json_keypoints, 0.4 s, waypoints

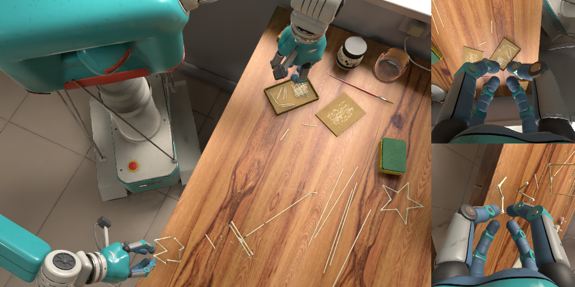R 569 33 49, -7 66 -75, 80 48 36, 18, tips 0 -16 123, 15 0 123, 0 15 123, -16 0 123. L 291 410 285, 0 0 -100, 0 -100 0, 18, tips 0 15 123, 15 0 123, 0 -16 123, -15 0 123. Camera 656 174 953, -34 7 -94, 20 98 0
{"right": {"points": [576.8, -46.7, 138.8, 553.6, 23.8, 42.6, 583.7, 42.1, 56.1], "thumb": [0.0, -15.6, 123.0], "index": [15.4, 0.0, 123.1], "middle": [0.0, 15.5, 123.2], "ring": [-15.5, 0.0, 123.2]}, "left": {"points": [291.2, 410.0, 404.9, 291.1, 391.2, 284.9, 291.1, 428.7, 284.9], "thumb": [0.0, 15.4, 123.1], "index": [15.1, 0.0, 123.2], "middle": [0.0, -15.5, 123.1], "ring": [-15.1, 0.0, 123.2]}}

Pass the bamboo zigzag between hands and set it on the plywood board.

{"right": {"points": [574.2, -32.8, 118.6, 553.3, 39.7, 23.9, 579.4, 55.8, 36.2], "thumb": [0.0, -11.6, 123.0], "index": [11.4, 0.0, 123.1], "middle": [0.0, 11.5, 123.1], "ring": [-11.5, 0.0, 123.2]}, "left": {"points": [291.2, 410.0, 404.7, 291.1, 391.1, 284.7, 291.1, 429.0, 284.8], "thumb": [0.0, 15.5, 123.1], "index": [15.5, 0.0, 123.4], "middle": [0.0, -15.4, 122.8], "ring": [-15.5, 0.0, 123.4]}}
